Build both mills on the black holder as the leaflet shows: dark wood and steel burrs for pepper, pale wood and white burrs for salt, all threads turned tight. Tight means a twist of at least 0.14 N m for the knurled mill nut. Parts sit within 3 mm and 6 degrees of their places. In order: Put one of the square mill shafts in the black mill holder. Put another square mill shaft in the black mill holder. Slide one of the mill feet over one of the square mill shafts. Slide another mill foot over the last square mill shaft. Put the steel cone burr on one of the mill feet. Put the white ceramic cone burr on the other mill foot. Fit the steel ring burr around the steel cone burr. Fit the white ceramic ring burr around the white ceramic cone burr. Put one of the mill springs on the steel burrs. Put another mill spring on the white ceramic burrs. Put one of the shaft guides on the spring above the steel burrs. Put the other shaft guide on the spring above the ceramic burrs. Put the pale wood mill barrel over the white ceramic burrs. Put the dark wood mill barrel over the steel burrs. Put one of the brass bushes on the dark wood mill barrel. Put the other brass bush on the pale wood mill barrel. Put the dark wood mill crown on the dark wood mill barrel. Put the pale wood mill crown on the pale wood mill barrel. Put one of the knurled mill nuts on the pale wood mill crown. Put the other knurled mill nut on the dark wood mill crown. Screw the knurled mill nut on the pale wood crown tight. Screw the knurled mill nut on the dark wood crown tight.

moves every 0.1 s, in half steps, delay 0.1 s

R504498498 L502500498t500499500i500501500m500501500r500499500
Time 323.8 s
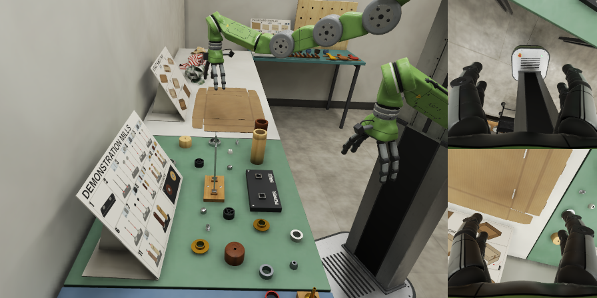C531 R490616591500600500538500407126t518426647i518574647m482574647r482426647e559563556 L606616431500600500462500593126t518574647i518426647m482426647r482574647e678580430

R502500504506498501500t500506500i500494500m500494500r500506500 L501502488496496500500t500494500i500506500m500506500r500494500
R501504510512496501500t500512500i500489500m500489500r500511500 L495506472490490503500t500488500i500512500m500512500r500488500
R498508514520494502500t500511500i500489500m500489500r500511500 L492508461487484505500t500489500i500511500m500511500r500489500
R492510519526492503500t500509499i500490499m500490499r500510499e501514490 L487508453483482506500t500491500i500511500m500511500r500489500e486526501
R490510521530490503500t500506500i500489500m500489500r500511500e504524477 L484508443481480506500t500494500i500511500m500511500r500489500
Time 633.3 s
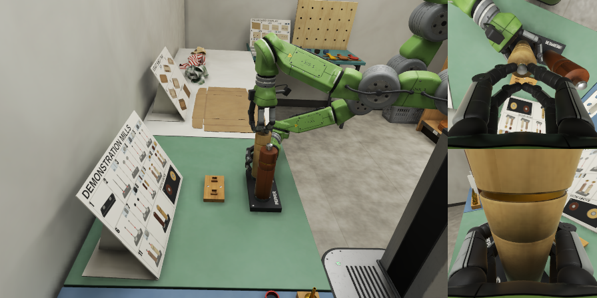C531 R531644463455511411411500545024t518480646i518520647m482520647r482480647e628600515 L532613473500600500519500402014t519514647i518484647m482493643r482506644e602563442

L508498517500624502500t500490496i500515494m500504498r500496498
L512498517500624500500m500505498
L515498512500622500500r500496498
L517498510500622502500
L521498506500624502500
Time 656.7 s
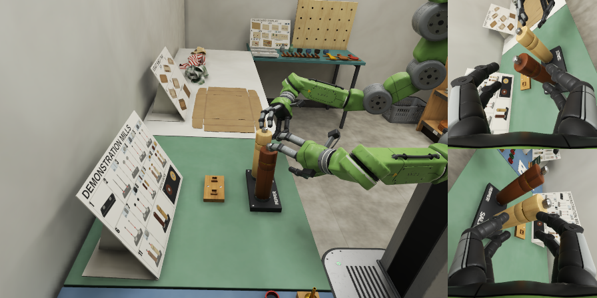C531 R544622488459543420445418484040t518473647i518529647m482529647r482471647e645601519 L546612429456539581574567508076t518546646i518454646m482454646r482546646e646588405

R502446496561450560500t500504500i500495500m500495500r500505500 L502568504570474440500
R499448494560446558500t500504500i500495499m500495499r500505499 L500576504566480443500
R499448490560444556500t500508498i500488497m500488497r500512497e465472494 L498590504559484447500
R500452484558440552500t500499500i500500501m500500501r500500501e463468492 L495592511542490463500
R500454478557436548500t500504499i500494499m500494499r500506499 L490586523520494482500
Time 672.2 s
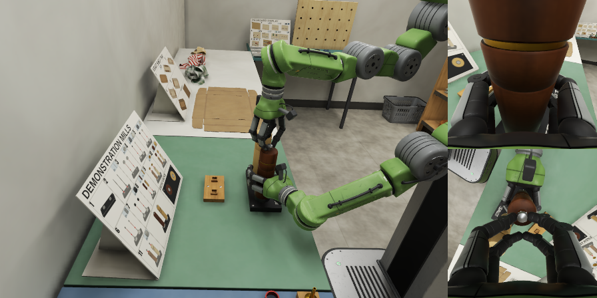C531 R534613449500600500415500447015t518485646i518515646m482506643r482493643e604556482 L531644456452510587587500549024t518520647i518480646m482480646r482520646e625594408

R523498504500624500500
R522498500500624500500
R522498496500624500500
R519498494500622500500
R517498490498622500500
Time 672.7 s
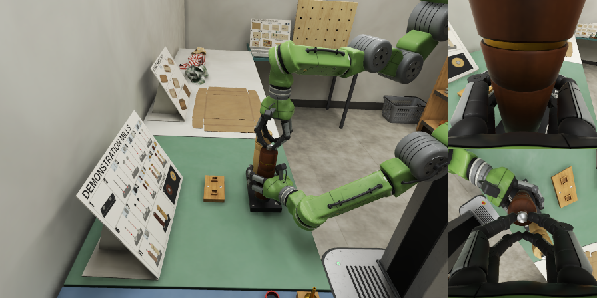C531 R539613449500600500415500553015t518485646i518515646m482506643r482493643e609551483 L531644456452510587587500549024t518520647i518480646m482480646r482520646e625594408

R513498487498622500500
R510498483500622500500
R506498483500618500500
R503498490500580500500
hold
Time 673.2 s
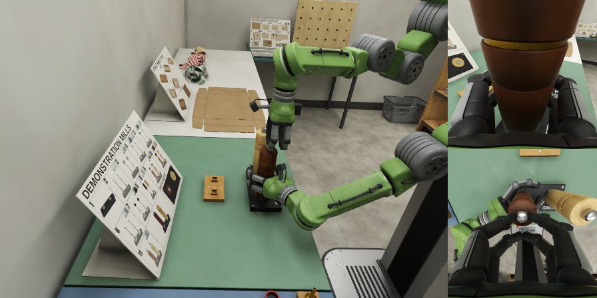C531 R541613445500600500505500600015t518485646i518515646m482506643r482493643e610551482 L531644456452510587587500549024t518520647i518480646m482480646r482520646e625594408

R504498502500506500500
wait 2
Rt500508497i500489496m500497499
Rt500503499i500496499m500499500r500501500
Rt500499500i500501500m500501500r500499500
Rt500499500i500501500m500501500r500499500
Rt500498500i500501500m500502500r500498500
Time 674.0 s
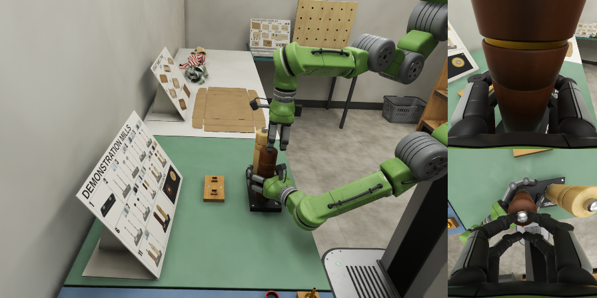C531 R541613445500600500511500599018t518484647i518517647m482508643r482492643e610550481 L531644456452510587587500549024t518520647i518480646m482480646r482520646e625594408

Rt500498500i500502500m500503500r500497500
Rt500495500i500505500m500507501r500493501
Rt500496500m500509502r500491502
Ri500502500m500509503r500491503
Rm500507502r500493502
R502498504500494500500e496508500
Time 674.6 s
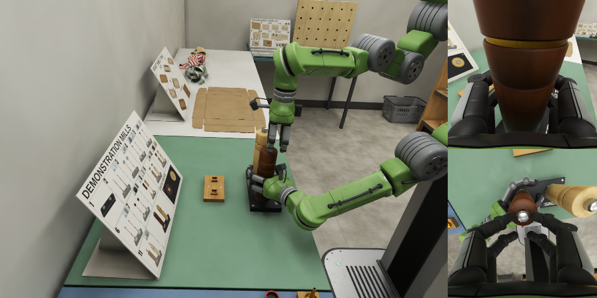C531 R541613445500600500511500599027t518479647i518522647m482517645r482483645e610550481 L531644456452510587587500549024t518520647i518480646m482480646r482520646e625594408

R503498510500456500500
R502498516500412500500m500502501
R498496518498388500500r500499501
R494498519500382500500m500501500
R490498517500380500500
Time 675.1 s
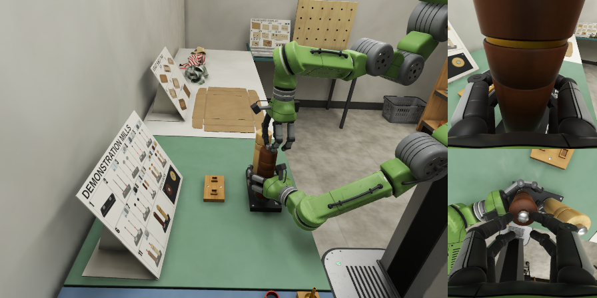C531 R541613447500600500460500592027t518479647i518522647m482521647r482479646e610554483 L531644456452510587587500549024t518520647i518480646m482480646r482520646e625594408

R487498513500380500500
R487498509500380500500
R487500505500380502500
R484498502500380502500
R486498499500382500500
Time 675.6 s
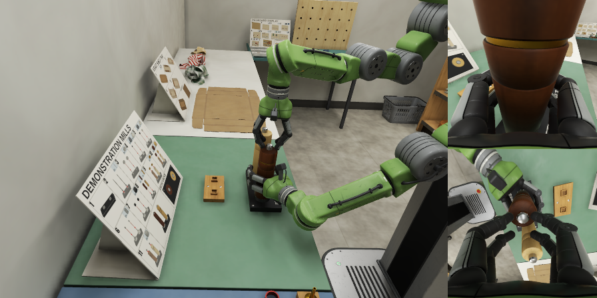C531 R537613450500600500400500507027t518479647i518522647m482522646r482478647e607558483 L531644456452510587587500549024t518520647i518480646m482480646r482520646e625594408

R485498496500380500500
R487498491500380500500
R491498487500380502500
R495498487500382502500
R499498486500382500500
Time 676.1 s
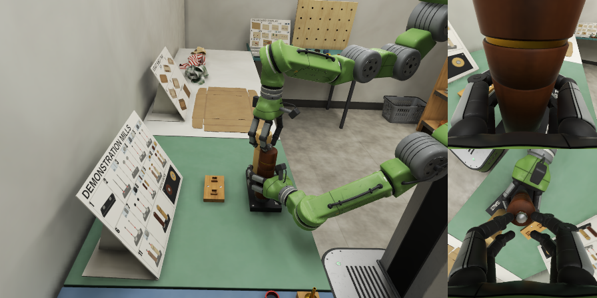C531 R533613448500600500447500415027t518479647i518522647m482522646r482478647e603559481 L531644456452510587587500549024t518520647i518480646m482480646r482520646e625594408

R502496484500380500500
R506498483500380500500
R510498485500380502500
R513498487500382502500
R517500488500382500500
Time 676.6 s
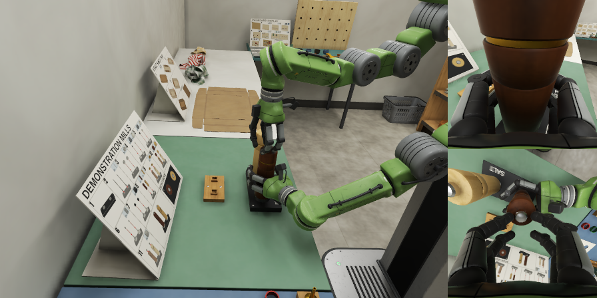C531 R533612443500600500551500414027t518479647i518522647m482522646r482478647e602561478 L531644456452510587587500549024t518520647i518480646m482480646r482520646e625594408

R519498492500380500500
R520498496500380500500
R522498502500380500500
R523500504500382500500
R521500508500382500500
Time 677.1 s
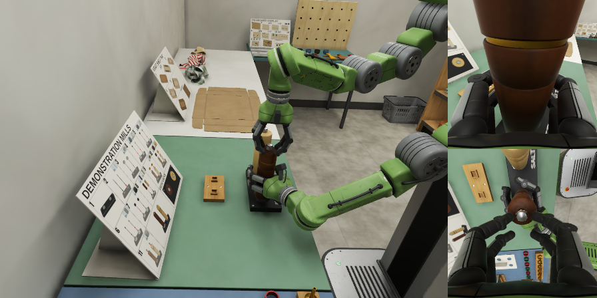C531 R537612441500600500600500504027t518479647i518522647m482522646r482478647e604566477 L531644455452510587587500549024t518520647i518480646m482480646r482520646e625594408

R517498512500380500500
R516498514500380500500
R514498517500386500500t500502500i500497500m500498500r500503500
R509498513500424500500t500505500i500494500m500495500r500506500
hold
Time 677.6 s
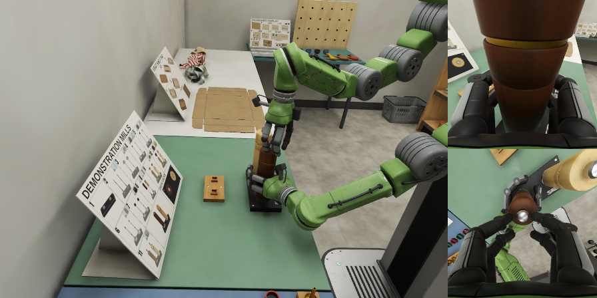C531 R541613443500600499544501590026t518479647i518521647m482521646r482479647e607572479 L531644456452510587587500549024t518520647i518480646m482480646r482520646e625594408

Rt500505500i500494500m500495500r500506500
Rt500505500m500495500
R502498502500500500500t500501500i500497499m500499500r500502499
Rt500504498i500492496m500495498r500506497
Rt500507496i500487494m500491496r500510495
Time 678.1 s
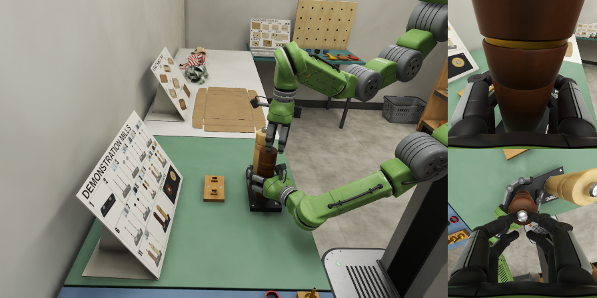C531 R541613444500600500532501595017t518484647i518517648m482515646r482486647e607573479 L531644456452510587587500549024t518520647i518480646m482480646r482520646e625594408

R502498502500502500500t500510496i500486494m500489495r500511495
R502498498500522500500m500493497
R501498494500546500500i500486495
R497496492500578500500r500504499
R493498491500606500500
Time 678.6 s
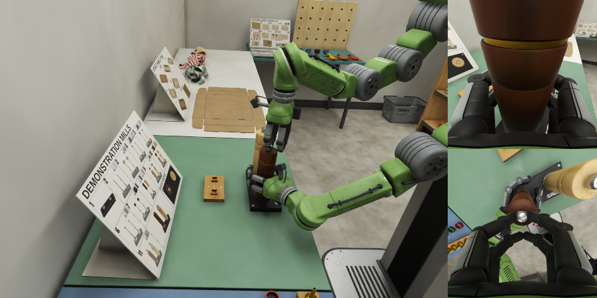C531 R541613443500600500546500589014t518485646i518515646m482507643r482495643e606572479 L531644456452510587587500549024t518520647i518480646m482480646r482520646e625594408

R487498491500620502500
R485498494500622502500
R486498498500622500500
R484496502498622500500
R485496508498624500500
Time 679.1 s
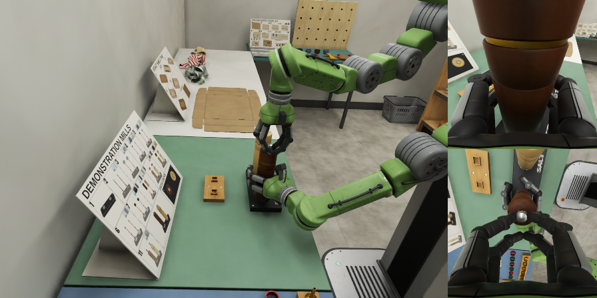C531 R537613441500600500600500505014t518485646i518515646m482508643r482495643e604565477 L531644455452510587587500549024t518520647i518480646m482480646r482520646e625594408

R487498511500622500500
R489498513500622500500
R492498517500622500500
R494498521500624500500
R498498522500624500500
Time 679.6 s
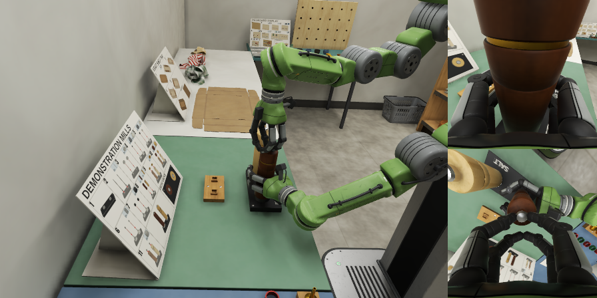C531 R533613443500600500549500413014t518485646i518515646m482508643r482495643e602558479 L531644456452510587587500549024t518520647i518480646m482480646r482520646e625594408

R502498520500622500500
R508498519500622500500
R512498519500624500500
R516498516500624500500
R518498514500622500500
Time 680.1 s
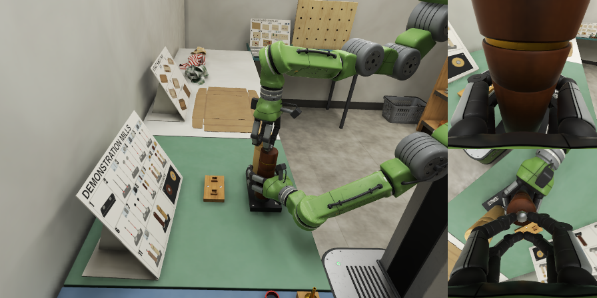C531 R533613448500600500443500418014t518485646i518515646m482508643r482495643e603553481 L531644456452510587587500549024t518520647i518480646m482480646r482520646e625594408

R519498512500622500500
R521498508498622500500
R522498502500622500500
R522498498500622500500
R521498494500624500500
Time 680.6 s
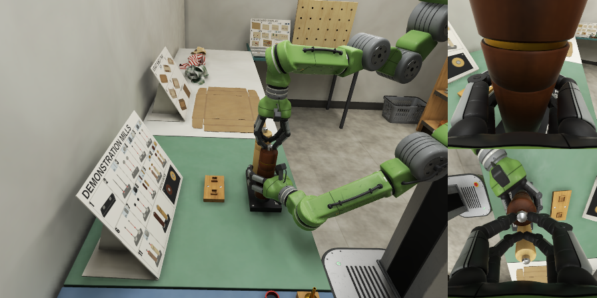C531 R538613450499600500401499515014t518485646i518515646m482508643r482495643e608550484 L531644456452510587587500549024t518520647i518480646m482480646r482520646e625594408

R519498490498624500500
R515498486498624498500
R510498485500622498500
R506498485500616500500
R505498489500578500500
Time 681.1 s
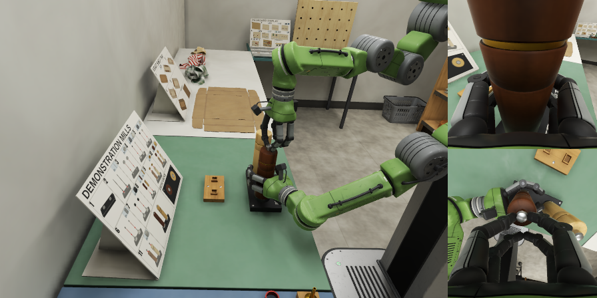C531 R541613447500600500470500595014t518485646i518514646m482508643r482495643e610551483 L531644456452510587587500549024t518520647i518480646m482480646r482520646e625594408

R504498498500532500500
Rt501510496i499487495
hold
Rt500508497i500490497
Rt500503499i500496499m500499500r500501500
